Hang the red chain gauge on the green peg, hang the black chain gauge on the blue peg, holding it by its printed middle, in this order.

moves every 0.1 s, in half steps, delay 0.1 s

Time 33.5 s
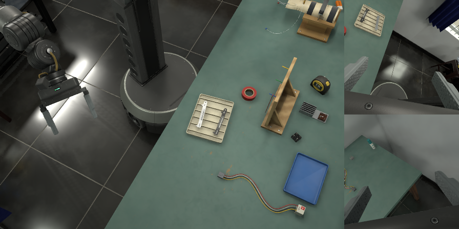C561 R418712360534562429408505461110e345658446 L545728517446555436416463540110e601707618

hold
B499500504
B495500515
B490500530
R502498503 B485499545
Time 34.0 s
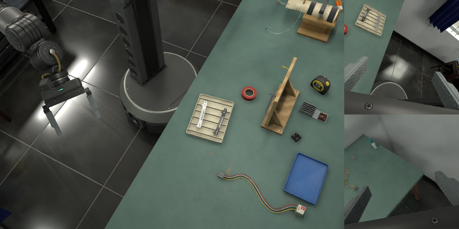C561 R422713359535562430409505459110e346658445 L545728520448555435415463537110e599707620

R504496505 L500498507 B481499557
B478499566
B475498573
R500500500 B474498577
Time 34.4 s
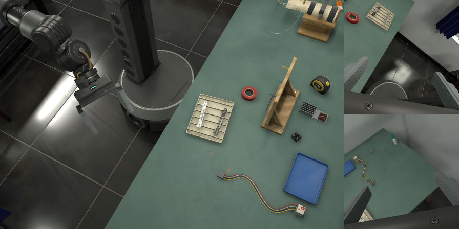C561 R450712362547562437417505444110e359658434 L544728542459555427410463523110e582707647

R500500500 L498500501 B474498576
B476498571
B478499565
B482499554
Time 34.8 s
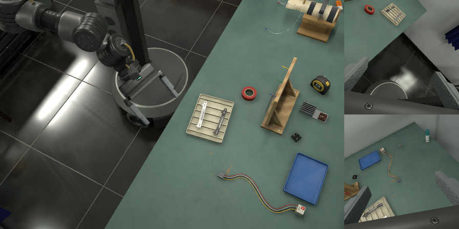C561 R484712373559562449431505428110e381658423 L537728568476555420407463503110e551707680

B486499542
R498502497 B490500528
L502500496 B495500513
R495500496 L501500494
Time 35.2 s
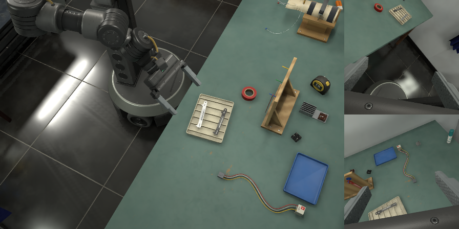C561 R500712380564562455439505421110e394658419 L531728580485555418407463493110e530707695

hold
hold
hold
R500498503
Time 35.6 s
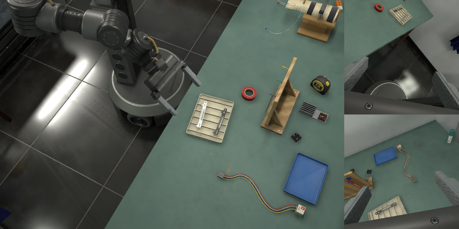C561 R500713380564562455440505421110e394658419 L532728579485555418407463492110e530707695

hold
hold
hold
R514508505
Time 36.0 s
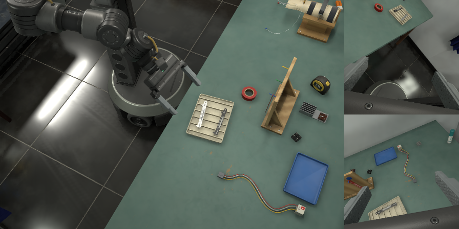C561 R499712380564562455440505421110e394658419 L531728580485555418407463492110e530707695

R528516514500498500460
R551528525498496501460
R569538533498494501460
R586548539498494501460
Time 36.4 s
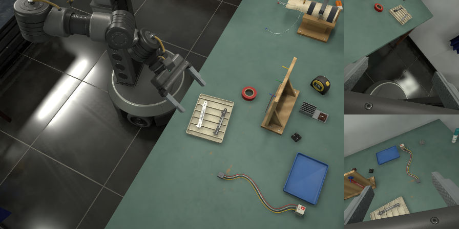C561 R506716383565562456441505419092e398661417 L531727580485555418407463492110e530707695

R594552543498494501460
R598554545498494501465
R598554545497494500500
R596552546497494500500
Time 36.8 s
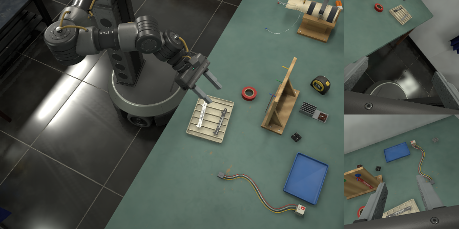C561 R523726392566562458444504417043e413679410 L531728580485555418407463492110e530707695

R596552546497494500500
R597552548498494501500
R596554546498494501500
R596554546498494501500
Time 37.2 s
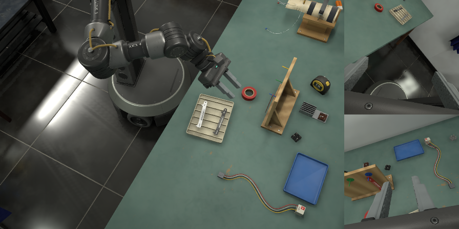C561 R542736401568562460448502415036e432698409 L531728580485555418407463492110e530707695

R596554546497494500500e587558523
R588550542497494500500
R577542538497494500500
R559532529498496501500
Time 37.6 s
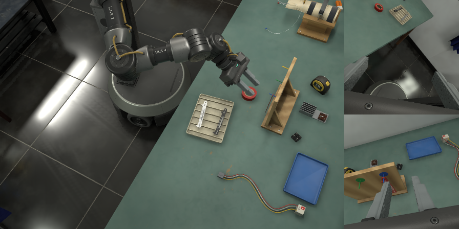C561 R561747410569562462452500412036e452711415 L532728580485555418407463492110e530707695

R540520520
R520510510499498498500
hold
hold
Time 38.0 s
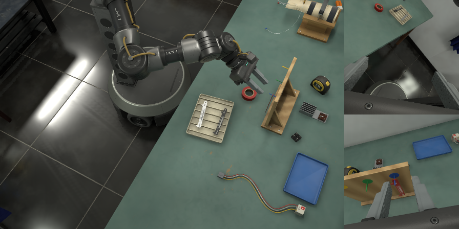C561 R567750413570562463453500412036e457714417 L532728580485555418407463492110e530707695

R499500498500500500500
R500500500
hold
hold
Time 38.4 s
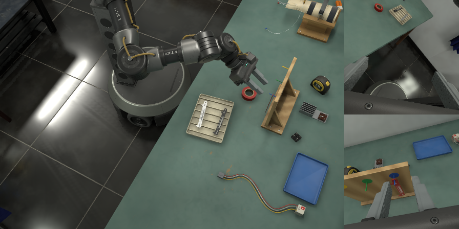C561 R567750413570561463453500412036e457714417 L531728580485555418407463492110e530707695

hold
R501516502502500503500
R505534504504500505500
R510562510505500511500
R511580512508500514500
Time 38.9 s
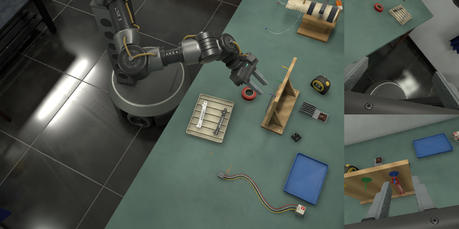C561 R567753413569563464453500412036e458715418 L531728580485555418407463492110e530707695

R513594515509500516500
R515592511509500516500
R518576507507500512500
R520554500504500509500
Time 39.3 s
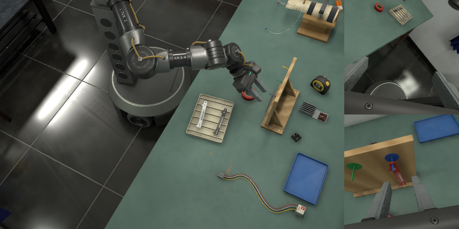C561 R570769416562571467453500412036e463720422 L531728580485555418407463492110e530707695

R521536495502500506500
R521524492
R522516489
R520514490
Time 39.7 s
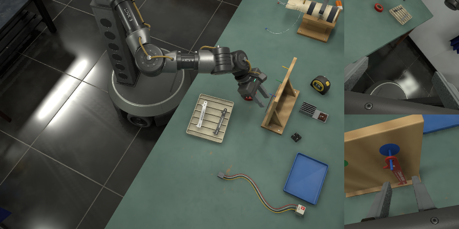C561 R574778415559575469453500412036e469723426 L531728580485555418407463492110e530707695

R514508492
hold
hold
hold
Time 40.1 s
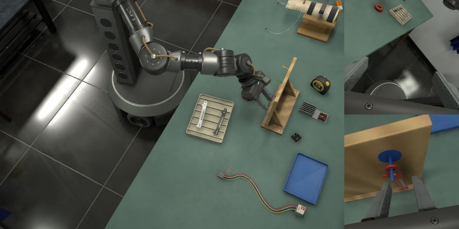C561 R577780414559575469453500412036e472723428 L531728580485555418407463492110e530707695

hold
R500500500500500500464
hold
hold
hold
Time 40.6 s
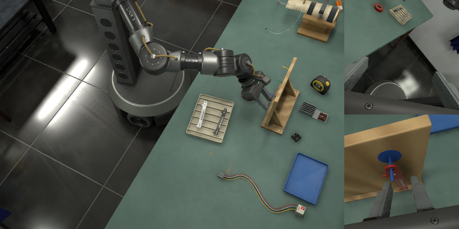C561 R577780414559575469453500412025e472723427 L531728580485555418407463492110e530707695

hold
hold
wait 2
R494496502
R489494505
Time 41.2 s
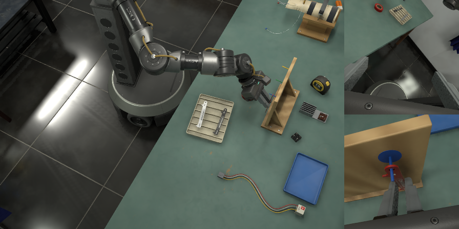C561 R577780414559575469453500412013e472723428 L531728580485555418407463492110e530707695

R482494509
R478496514
R475496521
R478496531
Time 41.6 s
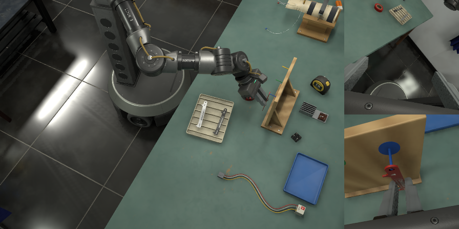C561 R573778416559575469453500412013e468723426 L531728580485555418407463493110e530707695

R498496548
R520498565
R537500570
R539500563
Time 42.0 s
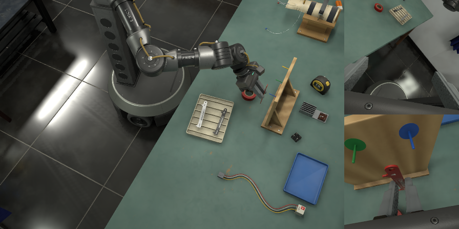C561 R574778427559575469453500412013e471725429 L531728580485555418407463492110e530707695

R534502537
R528502514
R516502498
hold
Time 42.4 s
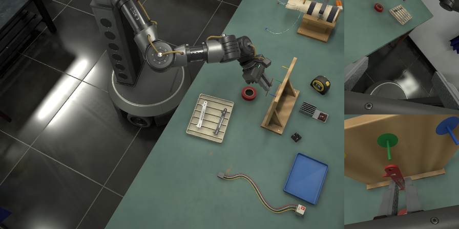C561 R580778432558575469453499412013e476726432 L531728580485555418407463492110e530707695

hold
hold
R504500499
R508500497
R511500495
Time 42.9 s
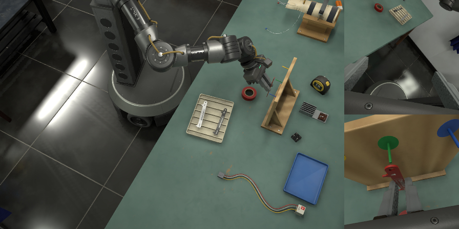C561 R580778432559575469453500412013e477726432 L531728580485555418407463493110e530707695

R510502493
R512502493
R514502492
R516502491
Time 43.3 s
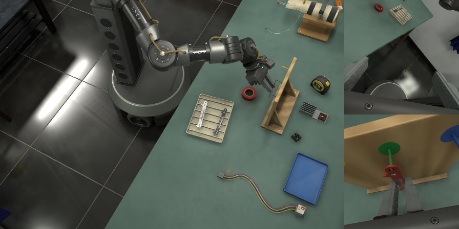C561 R583779430559575469453500412013e479726433 L531728580485555418407463492110e530707695

R514504492
hold
hold
hold
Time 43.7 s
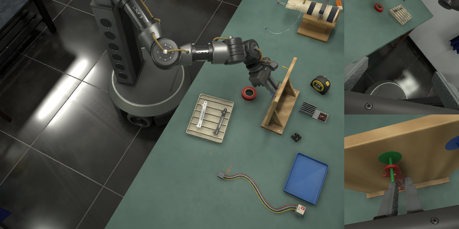C561 R585780429559575469453500412013e481725434 L531728580485555418407463492110e530707695

hold
hold
R500500500500500500517
hold
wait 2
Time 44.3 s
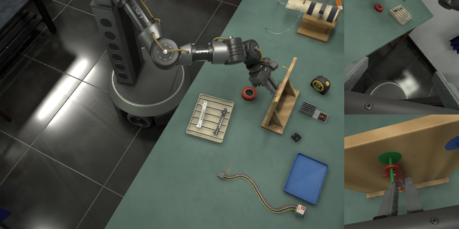C561 R585780429559575469453500412019e481725434 L531728580485555418407463492110e530707695

hold
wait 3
R486494508
R472488516
R453480524
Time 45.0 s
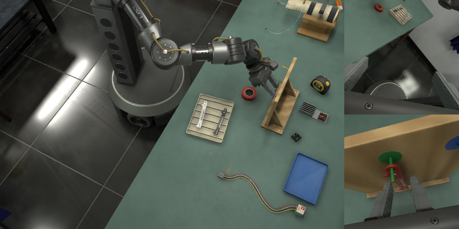C561 R584779430559575469453500412030e479725433 L532728580485555418407463492110e530707695

R446476527
R445468526500498503500
R453460520499492508500
R464448512496486518500
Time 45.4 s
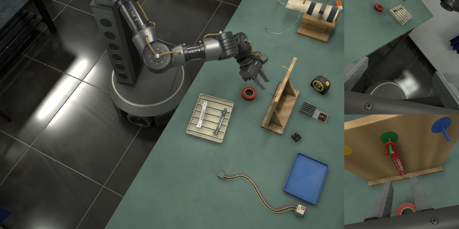C561 R575775434559575469454499411030e474726430 L531728580485555418407463493110e530707695

R471438504492478526500
R477434499490476530500e550424490
R478434497489474533500e550398483
R478438494489474533500e545368477
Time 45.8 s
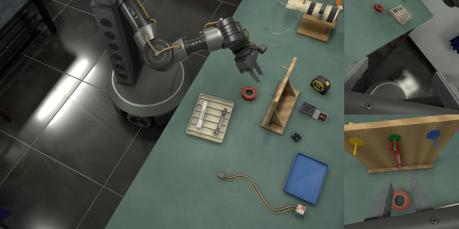C561 R568763436551582472468488406030e480713427 L531728580485555418407463493110e530707695

R475444493489474533500e537358480
R473452490488476534500e531366487
R474460492490476534500e531384502
R476468491490476534500e529402509
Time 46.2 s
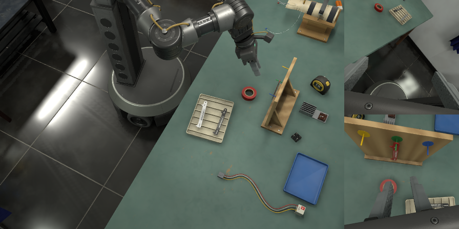C561 R564754435539588473485477404030e485694425 L531728580485555418407463493110e530707695

R474472492489474533500e525412514 Le500502500
R477478492488474531500e527424520
R477486492490474530500e527436523
R478492494491476532500e530450527
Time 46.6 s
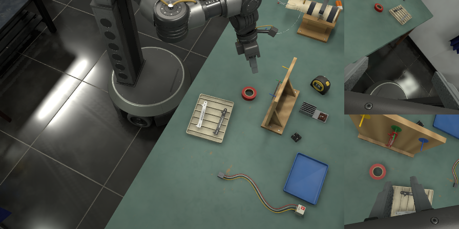C561 R560748433525592471508468405030e490676427 L531728580485555418407463493110e530707695

R478496494491476532500e527458527
R478502494491474532500e529466529
R477508492488474531500e530474530
R477516492488474531500e532478534
